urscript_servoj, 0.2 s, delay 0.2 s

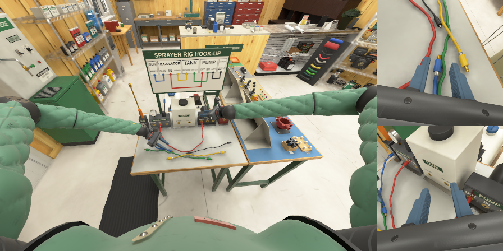R joints 87 50 -118 110 10 -14 -107, 788 -121 230, 54 64 -54, 77 -64 0, 34. L joints 80 44 -128 95 -22 38 -116, 638 150 60, -27 -76 -59, -95 33 0, 34. Torso joints 927. Base. Head -1 48. Camera 145 -2 834, 66 -2 -75, -2 -100 0
servoj([1.5170, 0.8700, -2.0633, 1.9258, 0.1742, -0.2359, -1.8618]) # right
rq_move(175) # right
servoj([1.4047, 0.7721, -2.2308, 1.6646, -0.3824, 0.6653, -2.0227]) # left
rq_move(177) # left
set_torso([0.927])
set_base([0.000, 0.000, 0.0000])
set_head([-0.0225, 0.8366])

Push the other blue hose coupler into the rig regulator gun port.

servoj([1.5164, 0.8693, -2.0630, 1.9244, 0.1741, -0.2353, -1.8616]) # right
servoj([1.3868, 0.7538, -2.2290, 1.6524, -0.3935, 0.6516, -2.0268]) # left
rq_move(203) # left
